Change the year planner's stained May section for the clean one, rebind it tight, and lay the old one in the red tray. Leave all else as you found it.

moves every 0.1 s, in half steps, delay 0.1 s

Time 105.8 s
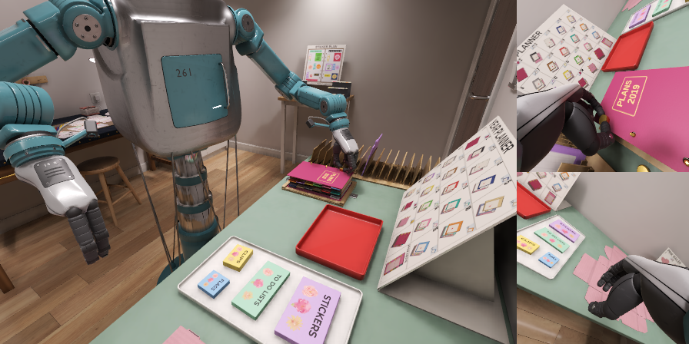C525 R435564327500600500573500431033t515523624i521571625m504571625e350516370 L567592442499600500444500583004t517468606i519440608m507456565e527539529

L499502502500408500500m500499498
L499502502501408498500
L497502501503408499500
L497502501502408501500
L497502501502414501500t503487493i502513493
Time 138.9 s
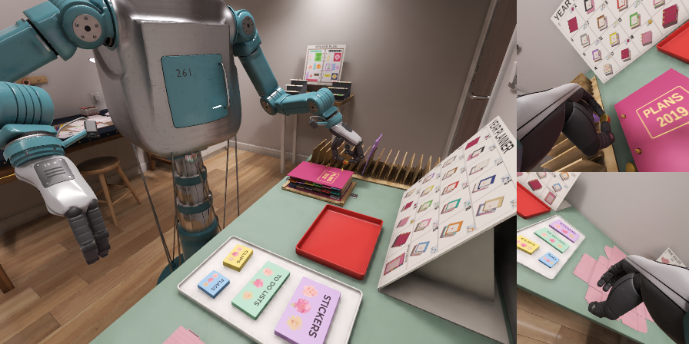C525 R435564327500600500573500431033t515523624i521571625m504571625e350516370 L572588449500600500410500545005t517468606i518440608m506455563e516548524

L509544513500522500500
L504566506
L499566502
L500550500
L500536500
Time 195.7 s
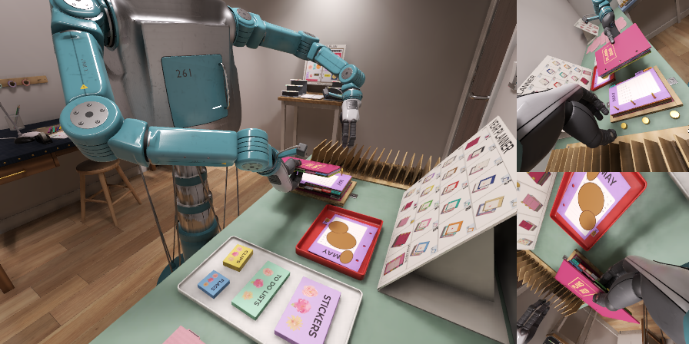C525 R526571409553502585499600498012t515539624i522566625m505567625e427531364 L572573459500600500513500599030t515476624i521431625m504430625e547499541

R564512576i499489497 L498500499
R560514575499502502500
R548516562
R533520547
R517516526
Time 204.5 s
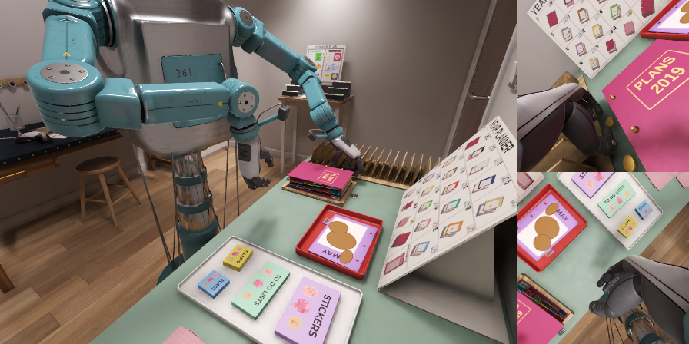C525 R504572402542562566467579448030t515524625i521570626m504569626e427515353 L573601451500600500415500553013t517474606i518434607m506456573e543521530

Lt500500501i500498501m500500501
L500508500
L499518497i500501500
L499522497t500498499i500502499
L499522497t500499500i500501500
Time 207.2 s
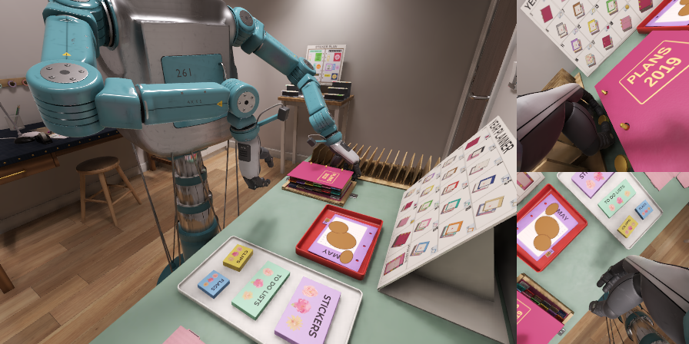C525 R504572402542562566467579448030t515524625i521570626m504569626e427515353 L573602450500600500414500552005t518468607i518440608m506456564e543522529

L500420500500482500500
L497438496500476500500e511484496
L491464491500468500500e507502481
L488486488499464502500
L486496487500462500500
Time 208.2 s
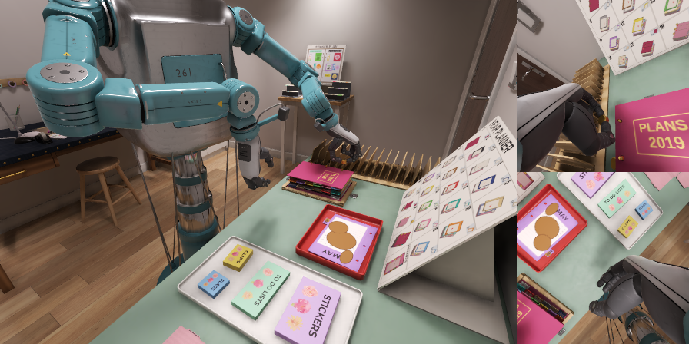C525 R504572402542562566467579448030t515524625i521570626m504569626e427515353 L568587446500600499400500501005t518468607i518440608m506455563e543526519

hold
hold
hold
hold
L498504490
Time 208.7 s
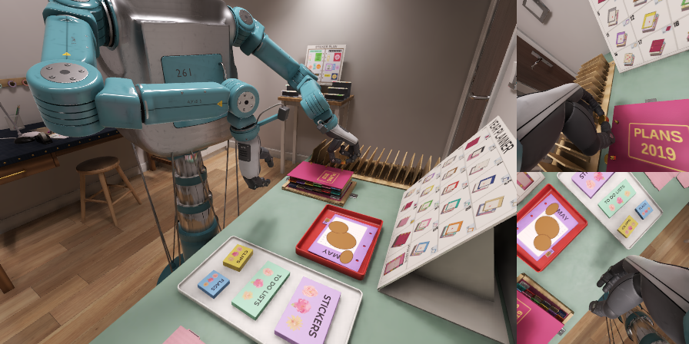C525 R504572402542562566467579448030t515524625i521570626m504569626e427515353 L567587445500600499400500490005t518468607i518440608m506455563e542528516

L495510482
L495514482
L497514488
L500512496
L499510497
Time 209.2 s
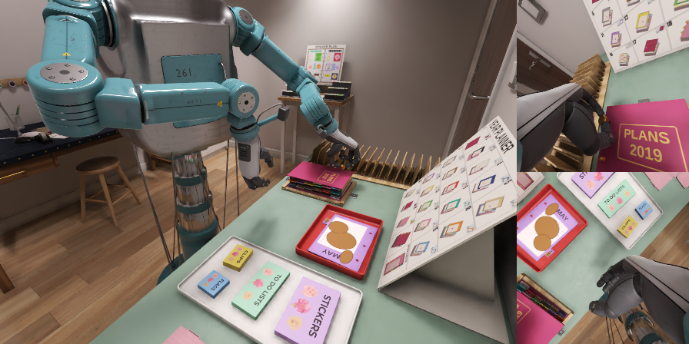C525 R504572402542562566467579448030t515524625i521570626m504569626e427515353 L567590442500600500400500490005t518468607i518440608m506455563e541531512

L500508500
hold
hold
hold
hold
L500500500500508500500
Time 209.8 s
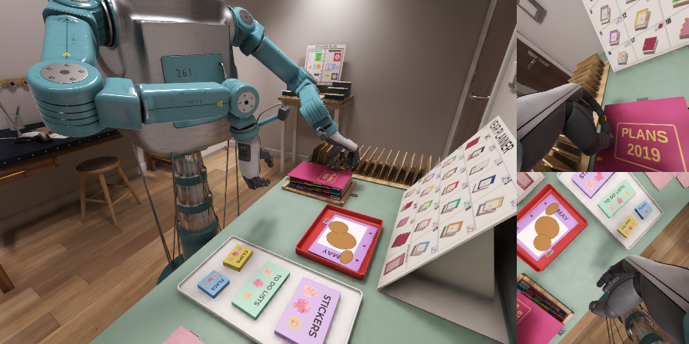C525 R504572402542562566467579448030t515524625i521570626m504569626e427515353 L567592442500600499400500490005t518468607i518440608m506455563e541531512

L503500499500546500500e515472534
L503500499500588500500
L503500499500610500500
L501500498500614500500
L501500498500608500500e521438541
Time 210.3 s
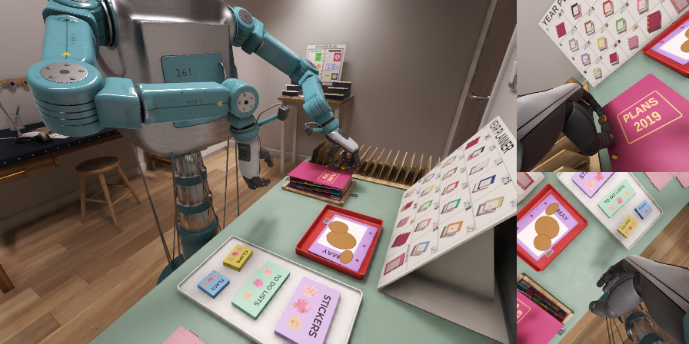C525 R504572402542562566467579448030t515524625i521570626m504569626e427515353 L567592442500600501420499560005t518468607i518440608m506455563e545520526

L498500499499600502500
L498500499497584501500e527446499
L500500500497566501500
L501500498500554500500
L501500498500550500500
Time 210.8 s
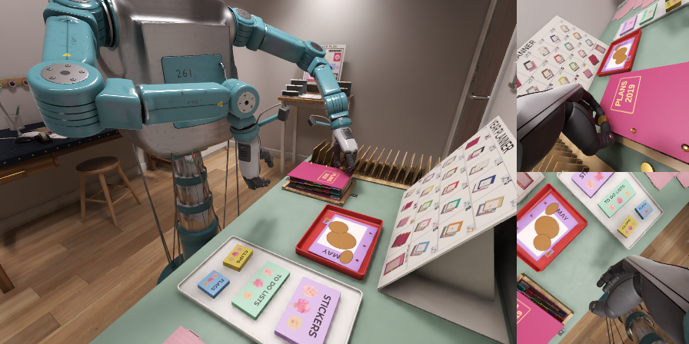C525 R504572402542562566467579448030t515524625i521570626m504569626e427515353 L567592441499600500474500597005t518468606i518440608m506455563e550508527

L501500498500548500500
L503500499501552498500
L501500498500556500500e494528484
L501500498500560500500
L501500498500566500500e491542467
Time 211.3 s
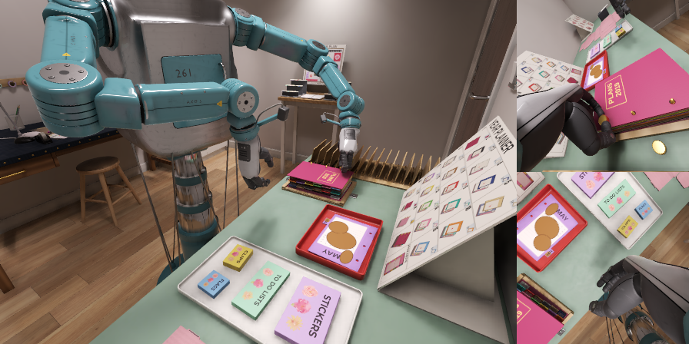C525 R504572402542562566467579448030t515524625i521570626m504569626e427515353 L567592441500600500527500596005t519468607i518440608m506455563e551509521

L499500497500584500500
L498500499499602502500
R501500498 L498500499499612502500
L498500499500616500500
L498500499501616498500
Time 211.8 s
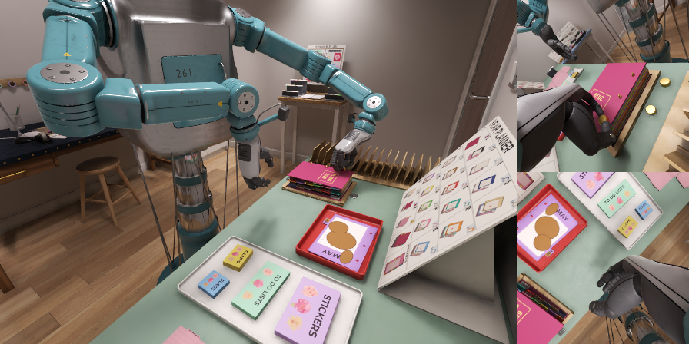C525 R504572402542562566467579448030t515524625i521570626m504569626e427515353 L566592441500600499592501538005t519468606i518440608m506455563e551516498

L498500499503604499500t499494497i501506497
L499498497504562500500t500498499i500502499
L499500497502508501500t500501500i500499500e497492479
L501500498502450501500t500502500i500499500e514498546
L503500499503408499500t500503501i500498500
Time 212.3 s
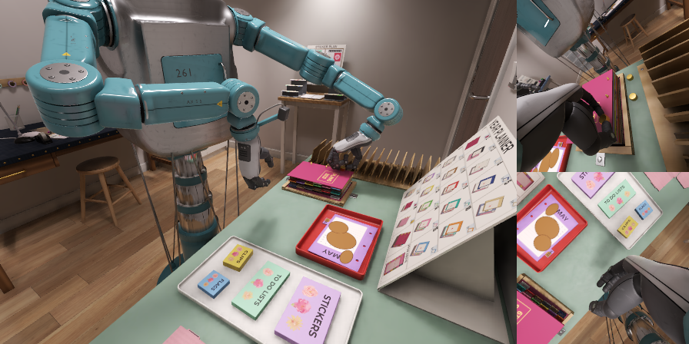C525 R504572401542562566467579448030t515524625i521570626m504569626e427515353 L566592441500600499600500507007t519469607i518438608m506455563e549515486

L502500501502390501500t500503500i500498500
L503500504500386500500t499506500i499493500m500501502e507496631
L500500504499386502500t498504500i499494500m500501506
L500500504499390502500t498502500m500502507
L501500503497408501500m500500506
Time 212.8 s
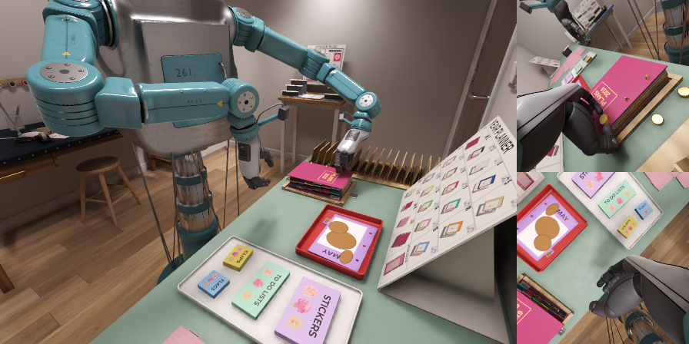C525 R504572401542562566467579448030t515524625i521570626m504569626e427515353 L567592441500600501556499583016t518475607i517432608m506457567e551515511

L501500503498426499500m500500505e499474553
L499500502500434500500m500499504
L499498502500438500500
L497500501497442501500e489506528
L497500501497442501500e477528529
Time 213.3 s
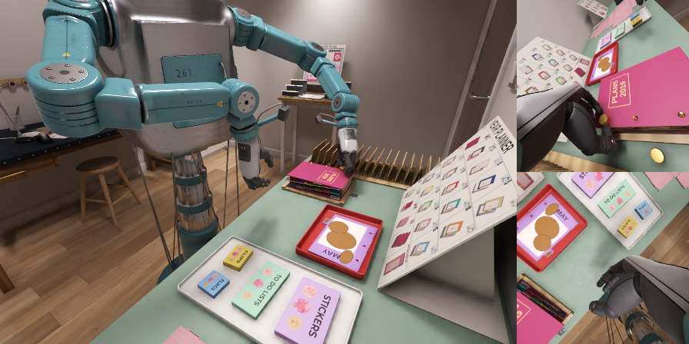C525 R504572401542562566467579448030t515524625i521570626m504569626e427515353 L567592441500600500488500599016t517475607i517431608m506456574e550510526

L497500501500442500500t500499500i500501500e471542524
L500500500500430500500t501495500i501505500e463560518
L501502503500410500500
L503500504501394498500i500505500
L504498502501386498500i500505500
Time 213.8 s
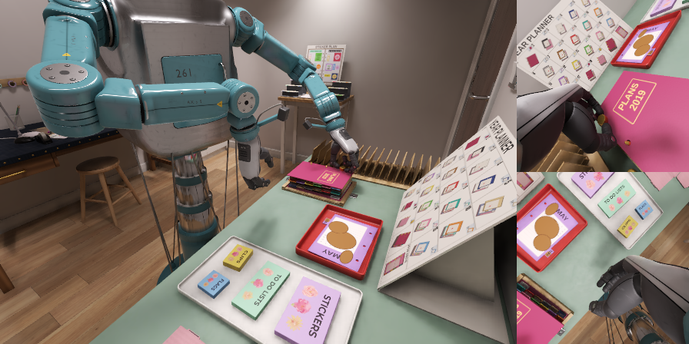C525 R504572401542562566467579448030t515524625i521570626m504569626e427515353 L567592442499600500426499567009t518470607i518436608m506456574e541524529

L500500500501384498500t500499500i501505500
L499500502501384498500t500502500i501506500
L497500501503410499500t500500499i501502499
L496500500503456499500t500495497i500504497m500500498
L497502501503512499500t500491496i501507495m500500497
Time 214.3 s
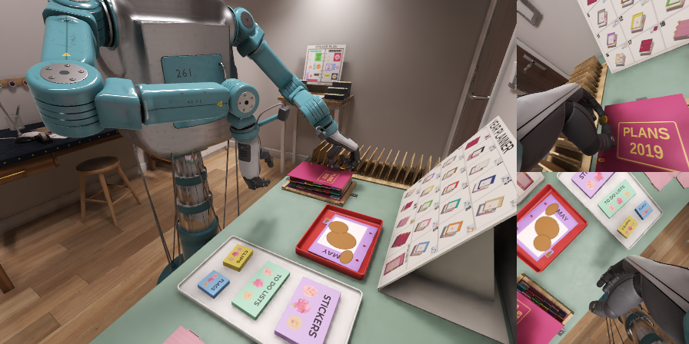C525 R504572401542562566467579448030t515524625i521570626m504569626e427515353 L567591442500600499400500491007t518470606i518441608m506456574e533539513

L500502500503568499500m500500497
L502502501502602501500t501491497i502510495m500500497e534440578
L502502501500614500500m500500497
L502502501500612500500m500500497
L500502500500602500500m500500497
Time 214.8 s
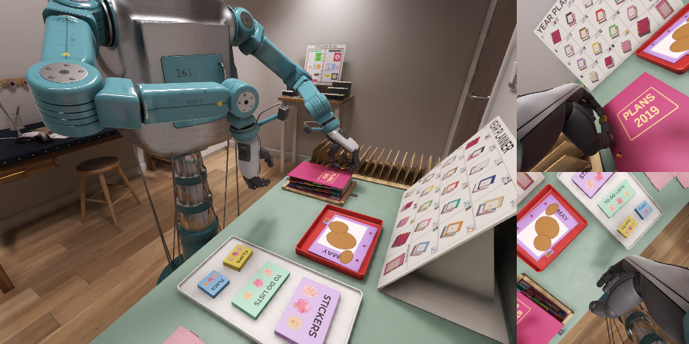C525 R504572401542562566467579448030t515524625i521570626m504569626e427515353 L567591442500600500426500567005t518468606i518440608m506456568e540525529

L500502500499594502500
L501502498499582502500m500500497
L503502499500572500500
L503502499500566500500t501492496m500500497
L503502499500566500500
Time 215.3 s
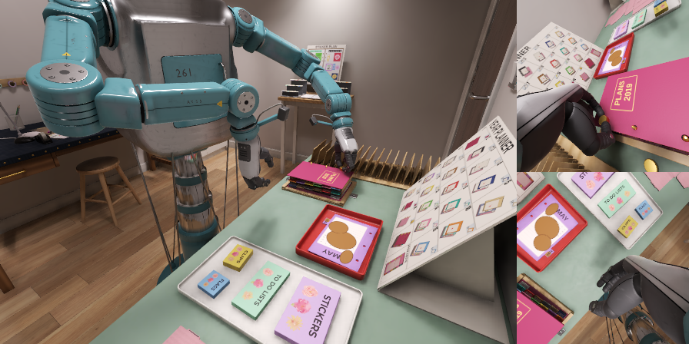C525 R504572401542562566467579448030t515524625i521570626m504569626e427515353 L567591441500600500489500599005t518468607i518440608m506456564e547514528

L503502499500568500500
L503502499500572500500
L503502499500578500500
L502502496500594500500
L502502496500608500500
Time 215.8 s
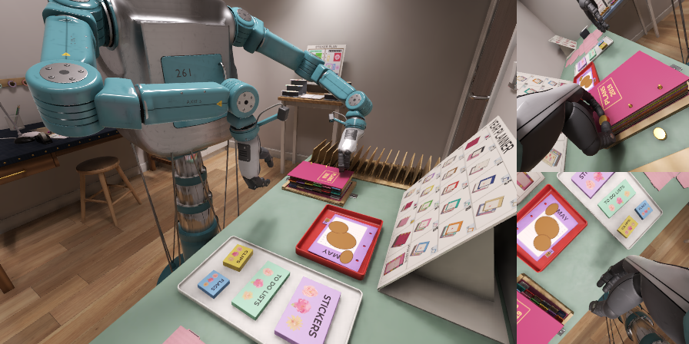C525 R504572401542562566467579448030t515524625i521570626m504569626e427515353 L567592441500600500556499583005t519468607i518440608m506456563e549518515

L499502497499616502500e507500373
L499502497500616500500
L499502497500616500500
L499500497500598500500t499495497i501506497m500499500
L500500496502552501500t500499500i500501500m500499500
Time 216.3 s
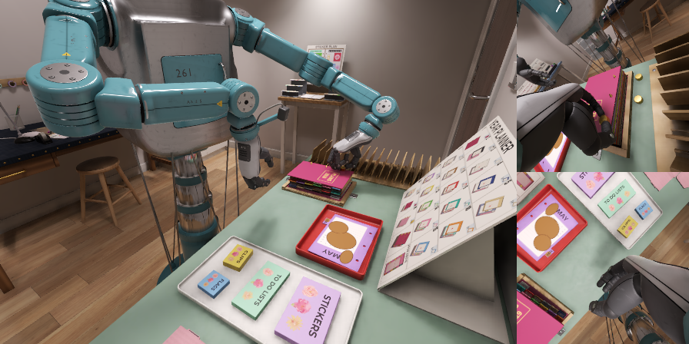C525 R504572402542562566467579448030t515524625i521570626m504569626e427515353 L566592441500600499600500505005t519468607i518440608m506456563e549517489

L502500496503496499500t500501500i500499500m500501500
L502500496501440498500t500502500i500499500m500501500
L503502499500404500500t500503500i500498500e519508610
L504500502499388502500t500503500i500498500
L502498501499386502500t499506500i499492499m500500503
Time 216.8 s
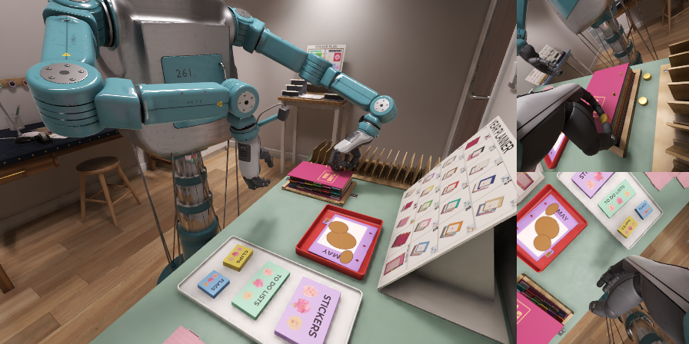C525 R504572401542562566467579448030t515524625i521570626m504569626e427515353 L567592441500600501592499539009t519471607i518438608m506456563e549518493

L502498501498386499500t499504500i499494499m500500506
L502498501498392499500m500499507
L501498503497408501500t499500500m500500506e495476577
L502498501497422501500m500500505
L502500501498428499500
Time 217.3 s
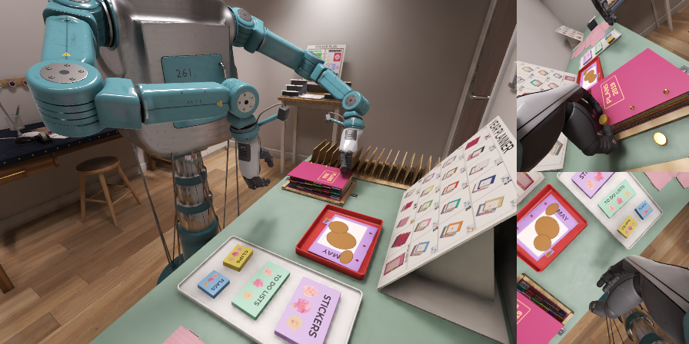C525 R504572401542562566467579448030t515524625i521570626m504569626e427515353 L567592441500600501517499599016t517475606i517431607m506456572e549514524

L497502501497432501500m500500502e486502533
L496500500497434501500e475526530
L497500501500432500500e467546524
L500500500500420500500e453568515
L504500502500404500500t500499500
